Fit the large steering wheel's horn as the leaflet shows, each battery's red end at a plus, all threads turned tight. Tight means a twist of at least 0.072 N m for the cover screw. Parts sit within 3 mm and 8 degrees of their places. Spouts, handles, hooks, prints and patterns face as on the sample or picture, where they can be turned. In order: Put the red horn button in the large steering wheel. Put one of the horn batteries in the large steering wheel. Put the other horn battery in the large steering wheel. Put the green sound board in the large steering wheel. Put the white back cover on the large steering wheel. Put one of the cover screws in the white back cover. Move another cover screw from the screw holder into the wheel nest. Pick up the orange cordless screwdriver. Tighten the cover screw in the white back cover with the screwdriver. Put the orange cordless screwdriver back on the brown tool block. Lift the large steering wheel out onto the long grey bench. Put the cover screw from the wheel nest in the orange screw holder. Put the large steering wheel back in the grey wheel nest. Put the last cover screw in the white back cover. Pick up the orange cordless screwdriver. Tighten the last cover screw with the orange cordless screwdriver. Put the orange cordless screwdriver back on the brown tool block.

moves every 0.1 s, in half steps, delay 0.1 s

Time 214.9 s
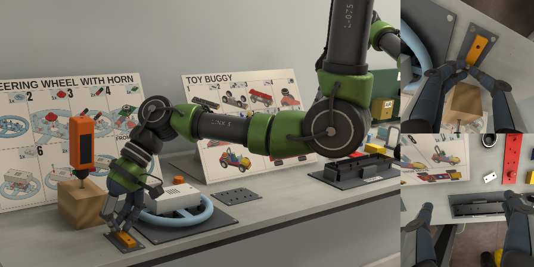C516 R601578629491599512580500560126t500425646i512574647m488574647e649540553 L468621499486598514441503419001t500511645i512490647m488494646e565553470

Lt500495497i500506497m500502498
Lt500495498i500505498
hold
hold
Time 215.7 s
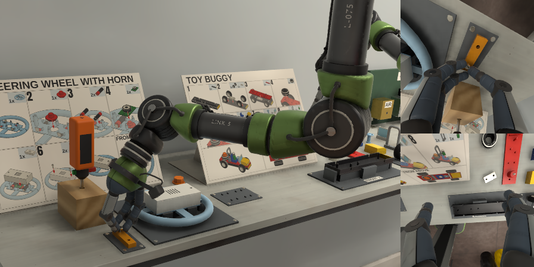C516 R601578629491599512580500560126t500425646i512574647m488574647e649540553 L468620499486598514441503419000t500510644i512490647m488496645e565553470

L499484499496496490500
L497488500490492482500
L493494501487490473500
L493496501487490473500
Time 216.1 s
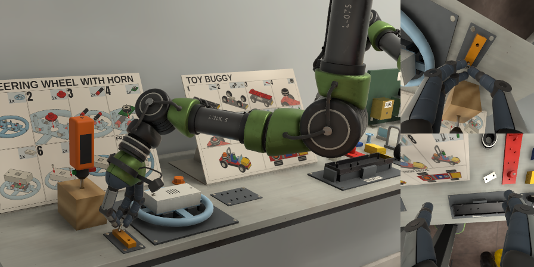C516 R601578629491599512580500560126t500425646i512574647m488574647e649540553 L468618499489599512442503419000t500509644i512491647m488496645e562553471

L494496500490492479500
hold
hold
hold
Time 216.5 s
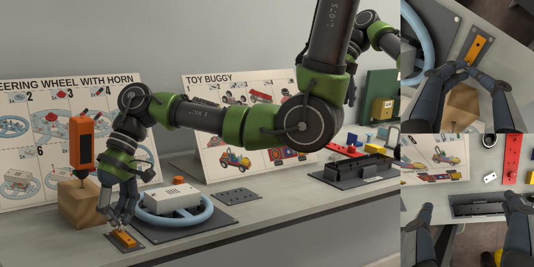C516 R601578629491599512580500560126t500425646i512574647m488574647e649540553 L467617499502600505447505415000t500509644i512491647m488496645e554553475

hold
hold
L500484500
L501466501
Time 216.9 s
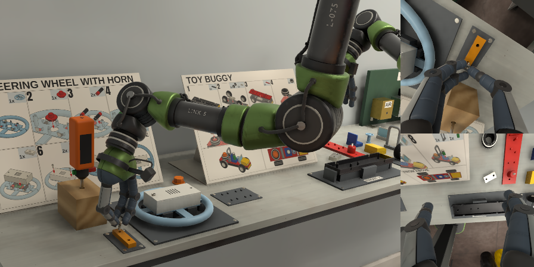C516 R601578629491599512580500560126t500425646i512574647m488574647e649540553 L467617499503600504447505415000t500509644i512491647m488496645e553553475

L504444501
L510432504500502500500
L521430518500508500500
L534436537500516497500
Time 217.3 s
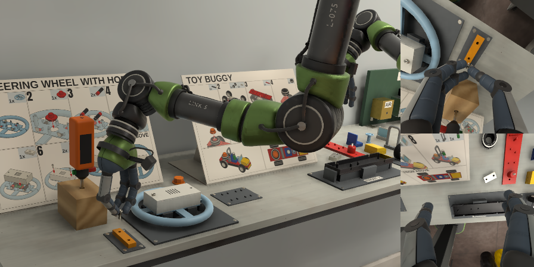C516 R601578629491599512580500560126t500425646i512574647m488574647e649540553 L467611499503600504447505415000t500509644i512491647m488496645e554553475

L554448560500526494500
L569462578499532493500t500498500i500507497
L580476589500536492500
L586488595500540492500
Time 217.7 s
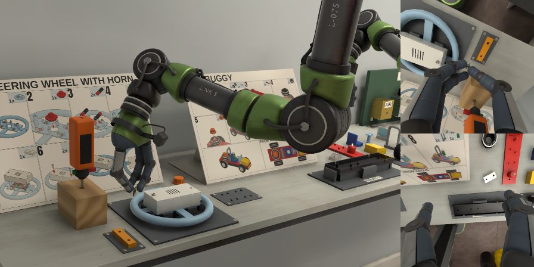C516 R601578629491599512580500560126t500425646i512574647m488574647e649540553 L474601506505600504439506421000t500509644i512491647m488496645e557553474

L589496598501540490500t500496499m500501500
L589506598501540490500
L585514594501538490500
L578520586501536490500
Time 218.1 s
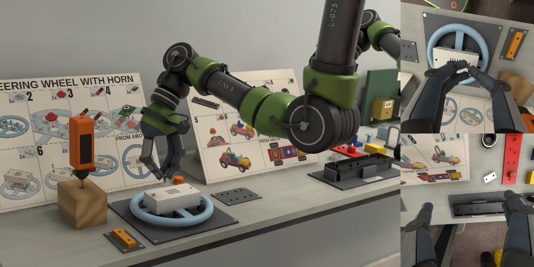C516 R601578629491599512580500560126t500425646i512574647m488574647e649540553 L490599524511599501422509439000t500510645i512492646m488497645e559553474

L562526568503528492500
L545530551503522494500
L527528530
L514524514503506497500t500497499i500505499m500499501
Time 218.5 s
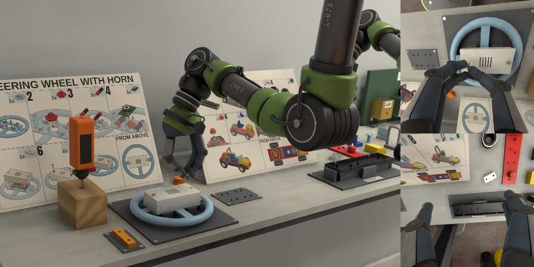C516 R601578629491599512580500560126t500425646i512574647m488574647e649540553 L501604537515599499412513454000t500510645i512492646m488497645e558553475

Lt500499500i500504499
hold
L501502499500500500500m500499500
Lt500498499
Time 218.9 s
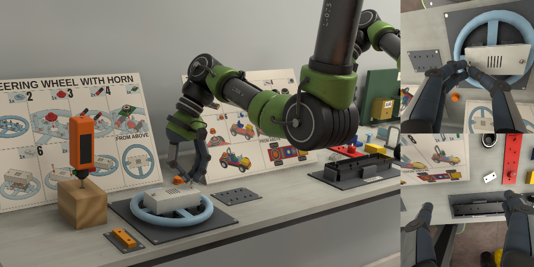C516 R601578629491599512580500560126t500425646i512574647m488574647e649540553 L503607539516599500411514456000t500510646i512491647m488496646e558553475

hold
hold
hold
hold
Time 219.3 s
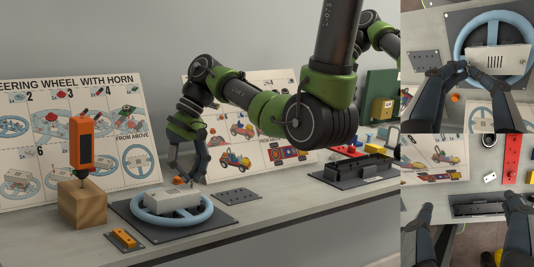C516 R601578629491599512580500560126t500425646i512574647m488574647e649540553 L503607539516599499411514456000t500510645i512491647m488496645e558553475

L500498497
hold
hold
L500500497
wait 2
L501500499501500507500
L503500500503500511500
L503502500
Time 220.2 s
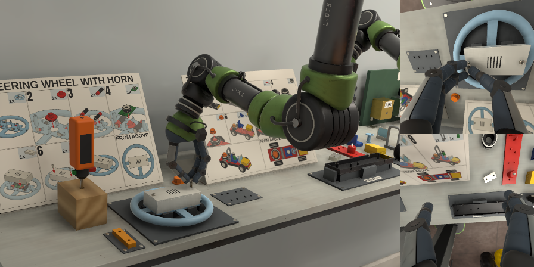C516 R601578629491599512580500560126t500425646i512574647m488574647e649540553 L502607539515599499411514456000t500510645i512491647m488496645e558553475

L503502500
L501504499
hold
L500502497
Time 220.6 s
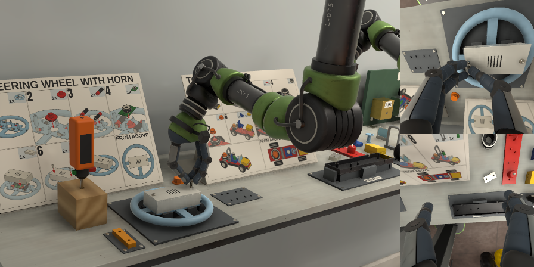C516 R601578629491599512580500560126t500425646i512574647m488574647e649540553 L503608539511599500411510457000t500510645i512491647m488496645e559553474

hold
hold
L501500499
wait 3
L501500499
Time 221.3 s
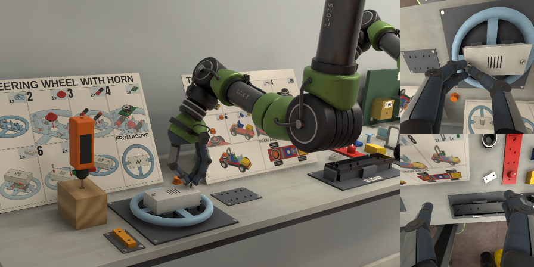C516 R601578629491599512580500560126t500425646i512574647m488574647e649540553 L503608539511599500411510456000t500510645i512491647m488496645e559553474

L501502499
L501504499
L501504499
hold
hold
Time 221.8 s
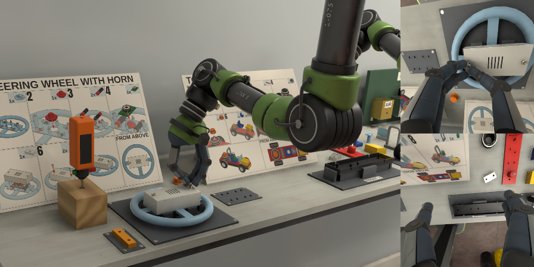C516 R601578629491599512580500560126t500425646i512574647m488574647e649540553 L503609539511599500411510456000t500510645i512491647m488496645e559553474

hold
L501500499
Li500503499
L501502499t500499500i500501500
Lt500501500i500499500m500499500
Lt500503500i500498500m500497500
Lt500504500i500497499m500496500
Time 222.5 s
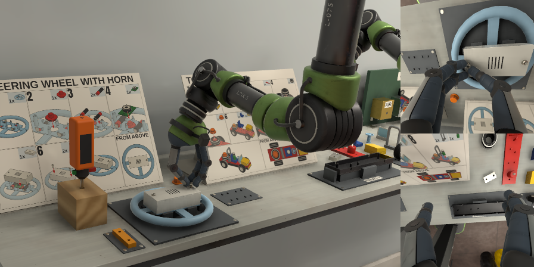C516 R601578629491599512580500560126t500425646i512574647m488574647e649540553 L503609539511599500411510456000t500510645i512490647m488495645e559553474

Lt500505500i500496499m500495500
Lt500505500
Lt500505501i500498500
hold
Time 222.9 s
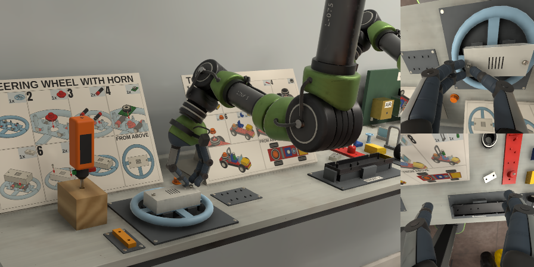C516 R601578629491599512580500560126t500425646i512574647m488574647e649540553 L503609539511599500411510457008t500514645i512487646m488491645e559553474

Lt500504501
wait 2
L496484496500500503500t500503501
L490466493503498506500t500508501i500494500m500493500
L475444489507496513500t500515500i500486500m500484501
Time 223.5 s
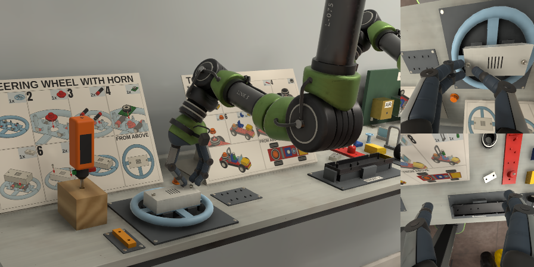C516 R601578629491599512580500560126t500425646i512574647m488574647e649540553 L502608539511599500410510457013t500518645i512486646m488490645e559553474

L460428480511496520500t500518500i500479500m500477501
L442418473517494528500t500513500i500483500m500481501
L429412469521492535500
L419412464521490538500i500496500m500494500
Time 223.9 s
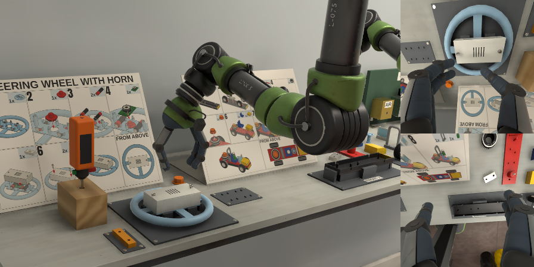C516 R601578629491599512580500560126t500425646i512574647m488574647e649540553 L495597536499600508411502454050t500535646i512467647m488469646e561553471

L415414463520490540500
L412414463514490534500
L408416462508490525500
L402416464500490511500
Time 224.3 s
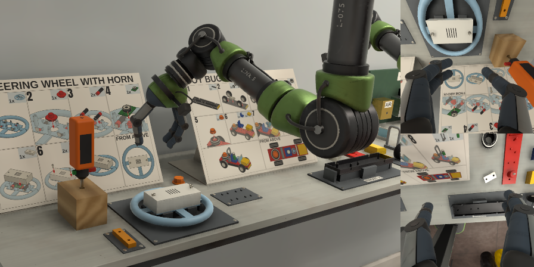C516 R601578629491599512580500560126t500425646i512574647m488574647e649540553 L480582530477596518415489449053t500536646i512465647m488465646e564553467

L398420463493490496500
L393422463484490482500
L391428462480490472500
L395436463479492467500
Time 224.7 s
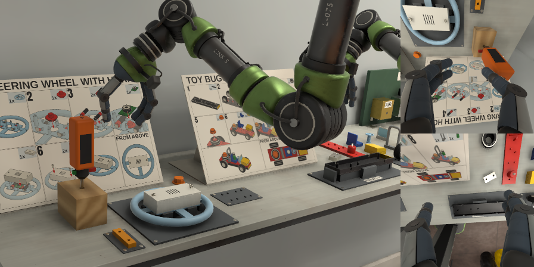C516 R601578629491599512580500560126t500425646i512574647m488574647e649540553 L462569524479597512417489445054t500536646i512465647m488465646e554553477

L405448464482492467500
L427464472486494475500
L451480479492496483500
L475490489494498492500
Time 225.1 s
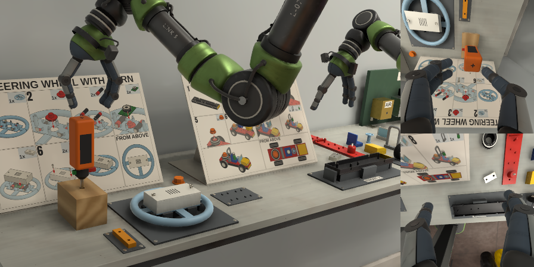C516 R601578629491599512580500560126t500425646i512574647m488574647e649540553 L447561519497600502419499442054t500536646i512465647m488465646e531547489

L492496494
hold
hold
hold
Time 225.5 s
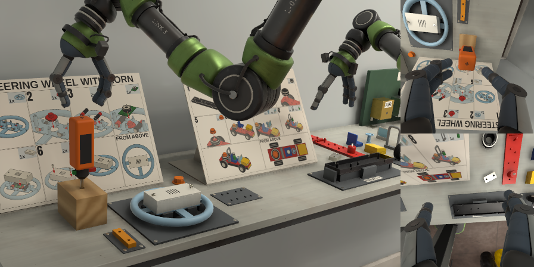C516 R601578629491599512580500560126t500425646i512574647m488574647e649540553 L445561518499600500419500441054t500536646i512465647m488465646e527545491

hold
hold
L501512499
L500528500499500499500
L500552500497498497500
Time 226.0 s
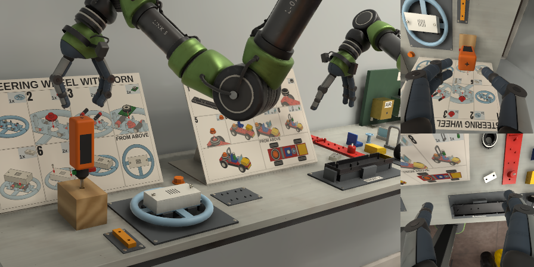C516 R601578629491599512580500560126t500425646i512574647m488574647e649540553 L445562518499600500419499441054t500536646i512465647m488465646e527545491

L499568501
L500584500
L500592500500500500500
L503592500
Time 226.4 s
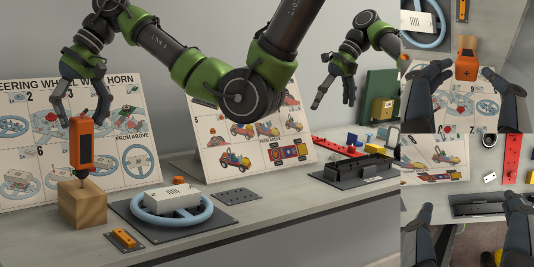C516 R601578629491599512580500560126t500425646i512574647m488574647e649540553 L444574518501600499420500441054t500536646i512465647m488465646e529546490

L503586500
L504572499
L503558497
L501540499
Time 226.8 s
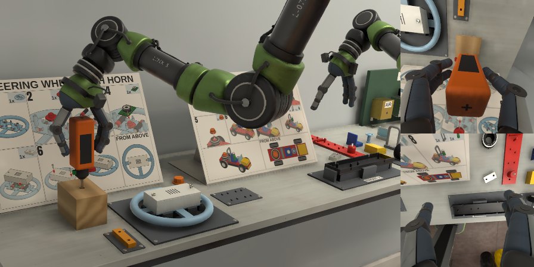C516 R601578629491599512580500560126t500425646i512574647m488574647e649540553 L444588518501600499420500441054t500536646i512465647m488465646e532547488

L501526499
L503514500500500500500
hold
hold
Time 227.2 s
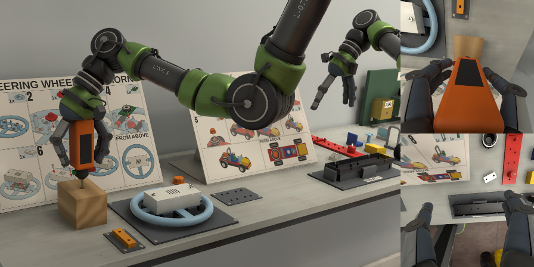C516 R601578629491599512580500560126t500425646i512574647m488574647e649540553 L444593518501600498420500441054t500536646i512465647m488465646e533548487

L501498499
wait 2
Lt500495500i500505500m500505500
hold
Lt500495500i500505500m500505500
Lt500494500i500505500m500505500
Lt500494500i500505500m500505500
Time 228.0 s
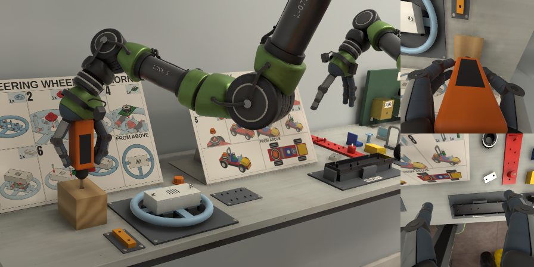C516 R601578629491599512580500560126t500425646i512574647m488574647e649540553 L444593518501600498420500441046t500532646i512469647m488469647e533548487

Lt500494500i500505500m500505500
Lt500499500i500501500m500501500
Lt500487496i500509498m500509498
Lt500476490i500518494m500518494
Lt500467485i500526491m500525491
Lt500469486
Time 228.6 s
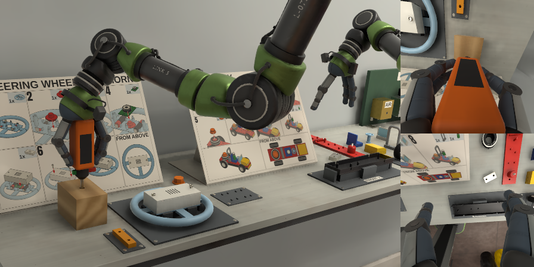C516 R601578629491599512580500560126t500425646i512574647m488574647e649540553 L444593518501600498420500441036t500526645i512473646m488473646e533548487

Lt500469486m500525491
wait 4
L504494499
hold
hold
hold
L503480500
L503462500
L503438500
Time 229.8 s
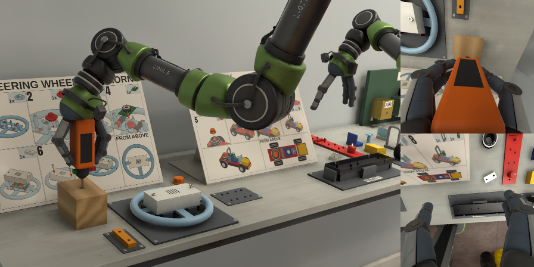C516 R601578629491599512580500560126t500425646i512574647m488574647e649540553 L444592518501600498420500441036t500526645i512473646m488473646e533548487

L504422499
L511414500500502500500
L523414506501506499500
L547426513501512499500
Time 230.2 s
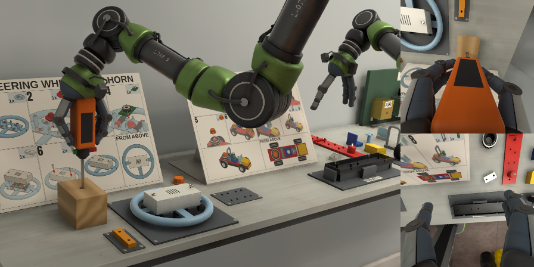C516 R601578629491599512580500560126t500425646i512574647m488574647e649540553 L445580518500600498419499441035t500526645i512473646m488473646e532547488

L571440520501518499500
L595456527501524499500
L613468534500528500500
L624478537500532500500
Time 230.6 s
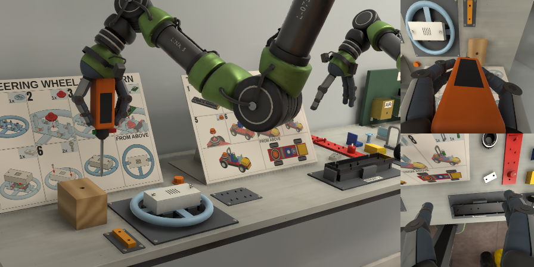C516 R601578629491599512580500560126t500425646i512574647m488574647e649540553 L457571522501600499413500450035t500526645i512473646m488473646e536549488

L629488538500532500500
L629496538501532499500
L629504538501532499500
L629510538501532499500
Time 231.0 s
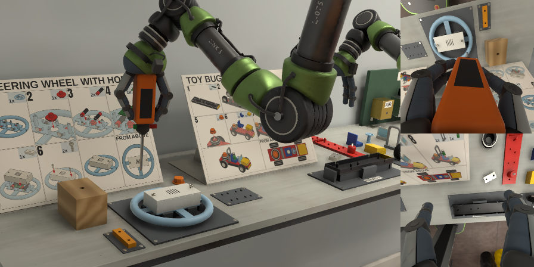C516 R601578629491599512580500560126t500425646i512574647m488574647e649540553 L475569528500600499406499465035t500526645i512473646m488473646e549552483

L622518537503532500500
L607524531503528500500
L588528526501524499500
L559528517501516499500
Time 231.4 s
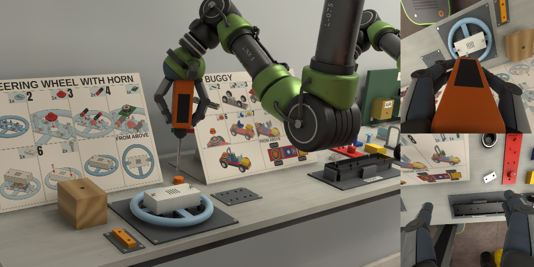C516 R601578629491599512580500560126t500425646i512574647m488574647e649540553 L497572535499600500401499484035t500526645i512473646m488473646e559553474

L535526510
L516516504501504499500
hold
L503500500
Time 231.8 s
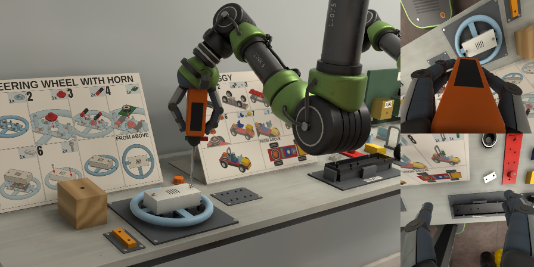C516 R601578629491599512580500560126t500425646i512574647m488574647e649540553 L503577537500600500401500490035t500526645i512473646m488473646e562553470

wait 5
L500498497
hold
hold
hold
L500500497
L500504497
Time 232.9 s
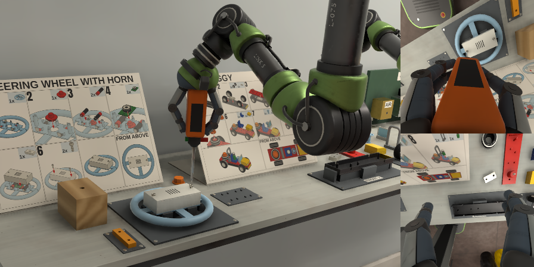C516 R601578629491599512580500560126t500425646i512574647m488574647e649540553 L503577537500600500400500490035t500526645i512473646m488473646e562553469

L500508497
L501510499
L501510499
L503508497
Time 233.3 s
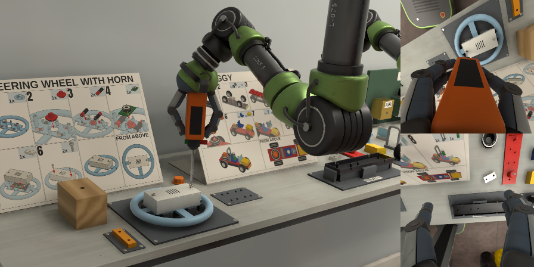C516 R601578629491599512580500560126t500425646i512574647m488574647e649540553 L503579537500600500401500490035t500526645i512473646m488473646e562553469

L503508497
L501510496
L500514497
L500516497
